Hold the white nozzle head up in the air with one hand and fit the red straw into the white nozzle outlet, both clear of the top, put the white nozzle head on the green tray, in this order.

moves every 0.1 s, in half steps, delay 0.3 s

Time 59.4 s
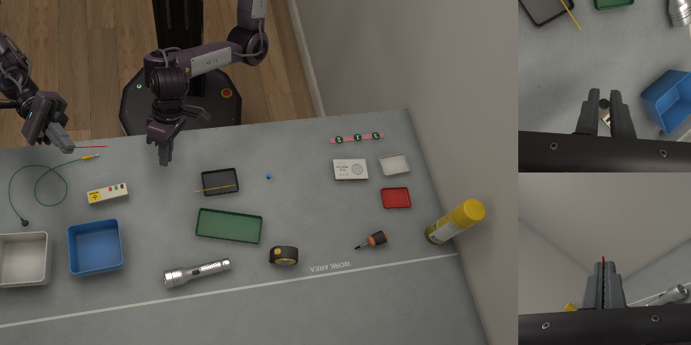C565 R428724360566485426456572446001e346695464 L472765374494589455469455416011e521750457

R536490506486510489500 L506468493494470517500e503496495
R539488509486512489500 L505466495494470519500e502494492
R539488509487512487500 L505466495495472519500e501490488
R537488509487512487500 L505466495495472519500e503490486
R537490509487512487500 L506466493494472517500e503490486
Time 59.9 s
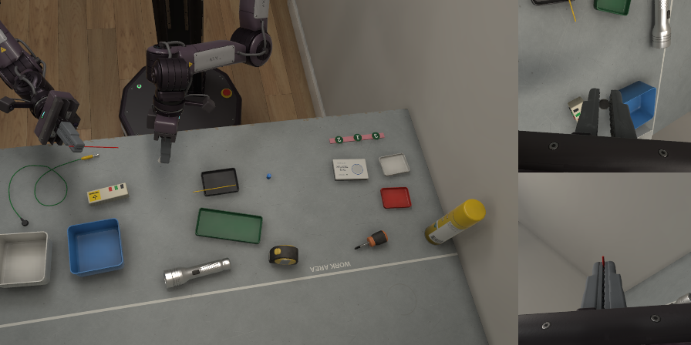C565 R434723360560475424458571444001e349699459 L473756372493585448502448415011e523748455

R537494511487512487500 L506466493494470517500e506486485
R537498511488510489500 L505468495494472517500e506486485
R537508509493506494500 L505474497494478515500e500490490
R535514508 L502482499497484512500e497494495
R525512506 L502488500e497498497
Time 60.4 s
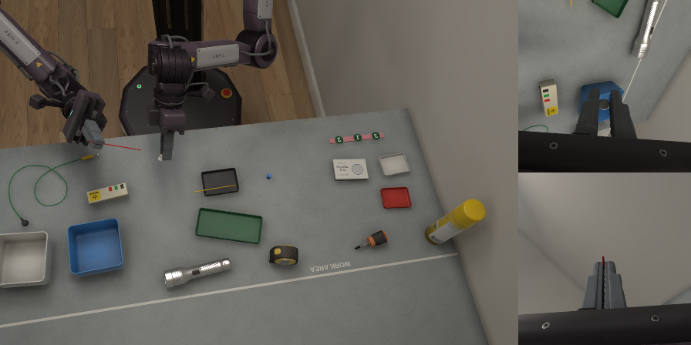C565 R444721362547459422460569440001e359709451 L474747369494581442535447423011e526745451

R517510506 L501494502500498502500e496502501
R509504504 L501498502e493502503
R503500503 Le493502503
hold
hold
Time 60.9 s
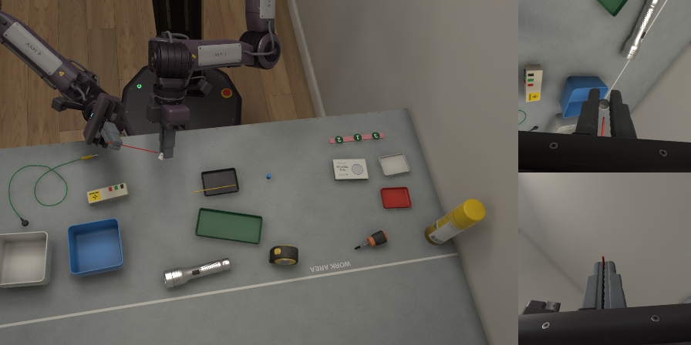C565 R452724363544456422460568439001e367715447 L475743368494579439549449429011e528743449

L514508503503504495500
L526518502507508489500
L541530501512514484500
L551538502517518479500
L555540500518520477500
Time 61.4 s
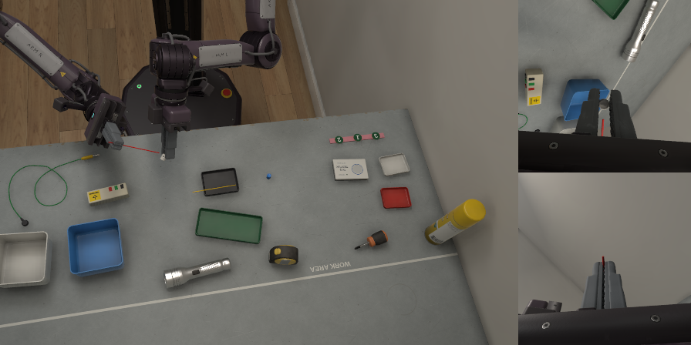C565 R452724364544456422460568439001e367715447 L476745368495580440546449427011e528743449

L556540499516520477500
L556540499516518477500
L557540501518518477500
L555540500518520477500
L558540499518520477500
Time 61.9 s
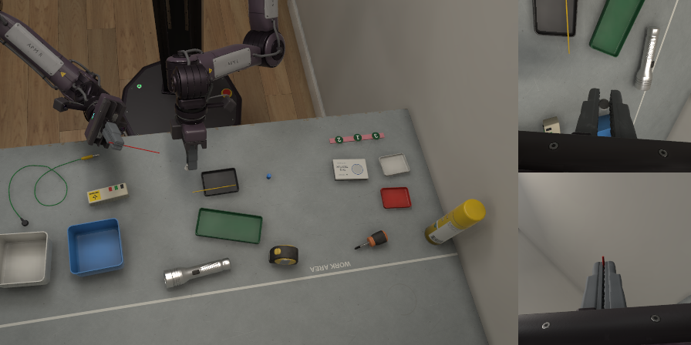C565 R452724363544456422460568439001e367715447 L490756367503588453522454414011e531746453

L558540499516518477500
L555538500515518479500
L555538500517520479500
L558538499518520477500
L558538499516520477500
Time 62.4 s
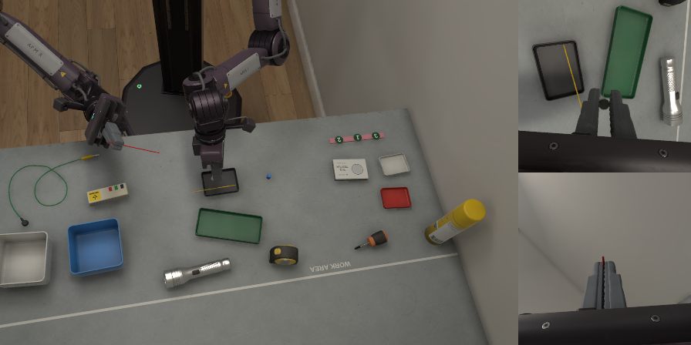C565 R452724363544456422460568439001e367715447 L506767367516593467496467406011e535747455

L556538499516520477500
L556538499516518477500
L556538499515518479500
L548542499514516483500
L535544500509512486500
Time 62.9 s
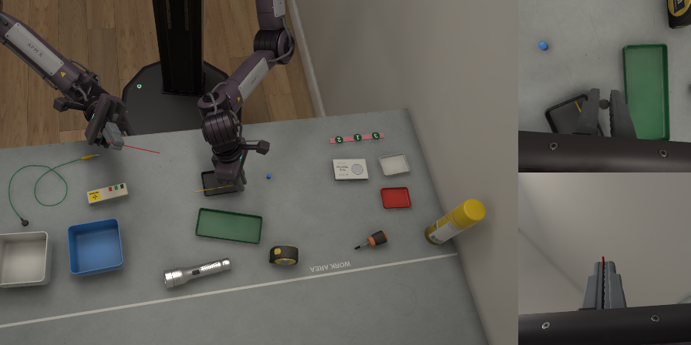C565 R452724363544456422460568439001e367715447 L522779366531592478472486405011e538747456

L518538500504506493500
L505530503
L499514504500500500500
L500502502
hold
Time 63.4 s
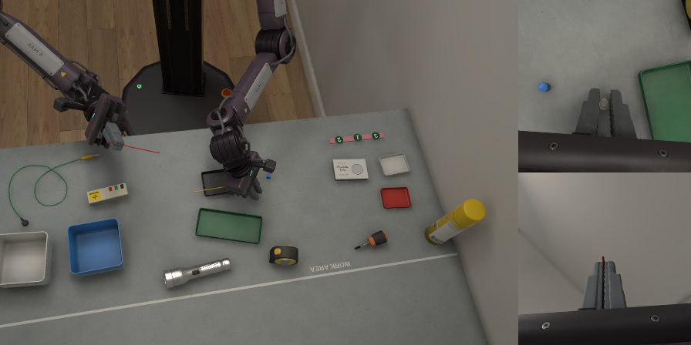C565 R452724363544456422460568439001e367715447 L532790365541590483461500408011e539748457

L500498502
L500500502
L500506502
L501514502
L501514502
L500510502498500500521
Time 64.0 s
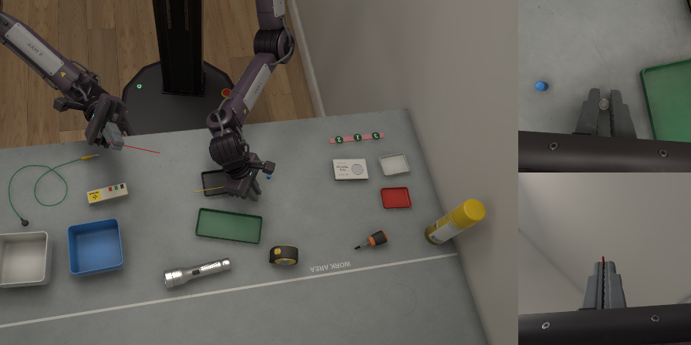C565 R452724363544456422460568439001e367715447 L531792365541590483461500408011e538748457

L499504504
hold
hold
hold
hold
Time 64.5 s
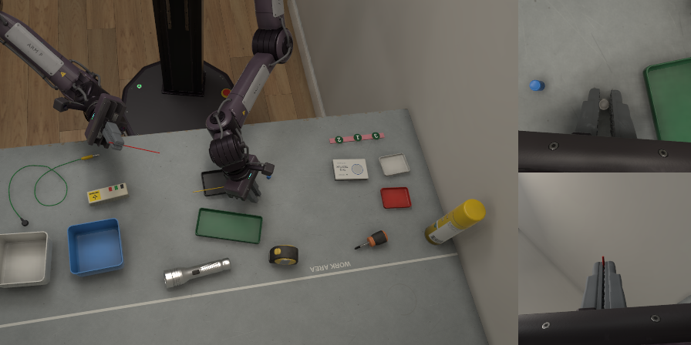C565 R452724363544456422460568439001e367715447 L531795365541589482461499408011e537749458

hold
hold
hold
L500498502500494502500
L500498502501484506500
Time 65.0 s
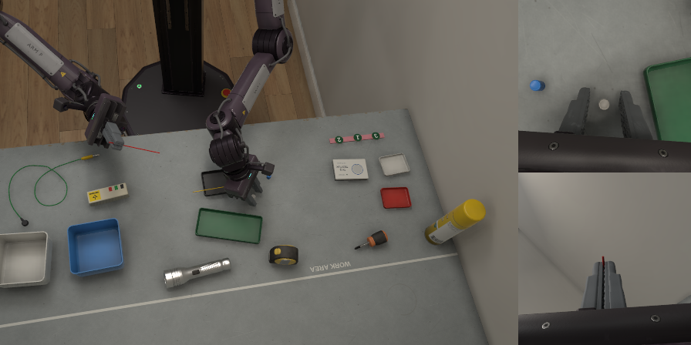C565 R452724363544456422460568439001e367715447 L531795365541589482461499408032e537749458

L500500502500476508500
L499500504500470510500
L499498504500466510500
L497498505502464511500
L497498503502464511500
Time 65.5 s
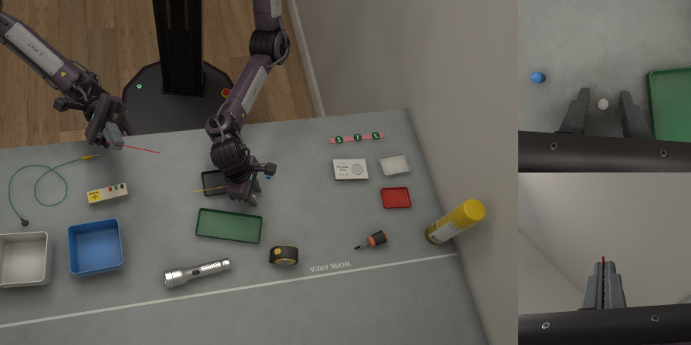C565 R452724363544456422460568439001e367715447 L531795365539591488475498403032e535748456

L497500503499466512500
L497500503499466512500
L497498503500466510500
L497496503500466510500
L497498503500468510500
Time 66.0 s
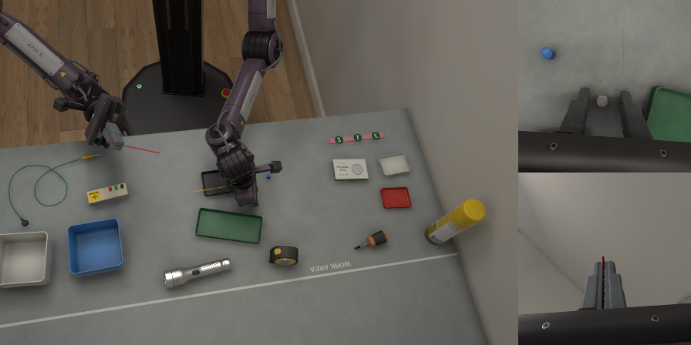C565 R452724363544456422460568439001e367715447 L530796365530595500509497400032e530745451

L498498501500474508500
L499498504501480506500
L499498504
hold
hold
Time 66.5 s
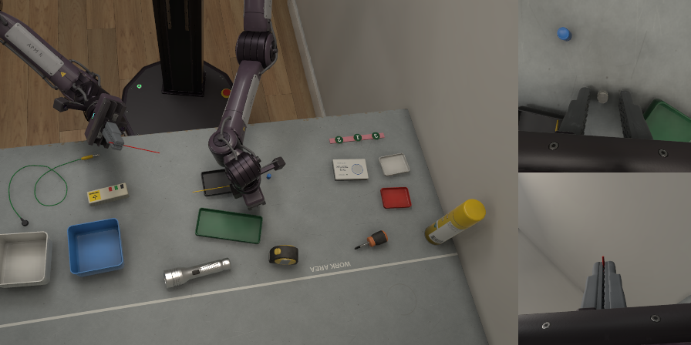C565 R452724363544456422460568439001e367715447 L530796365520598508537500407032e526741447

L501502504500504500500
L503506505498506500468
hold
hold
hold
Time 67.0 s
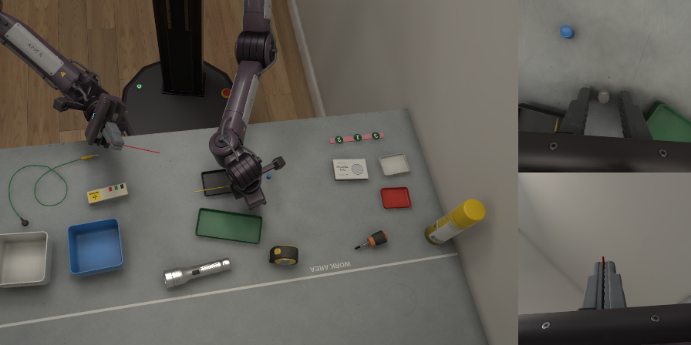C565 R452724363544456422460568439001e367715447 L529796366519598508538500407032e525741447

hold
hold
hold
hold
hold
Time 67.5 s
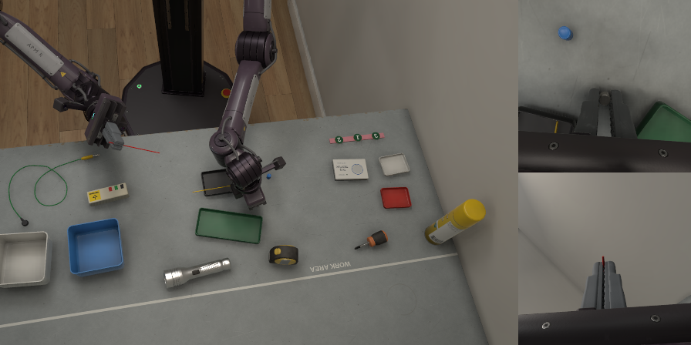C565 R452724363544456422460568439001e367715447 L530797366520598507537500407011e525742447

hold
L499478504
L497456503500500502500
L485438501491500504500
L469428501484500509500
L456430502476500513500
L451434501472498514500
L447434500472498516500
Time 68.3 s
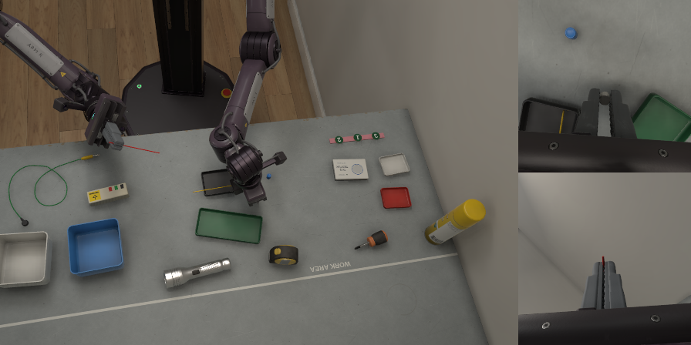C565 R452724363544456422460568439001e367715447 L528788365518598504537497407011e529742448

R502498500 L447434498472498516500
R509496496504502499500 L447436498472498516500
R519494490511504498500 L447434500470500514500
R530488484515504499500 L449432500470500514500
R539486480518506500500 L449434500472498516500
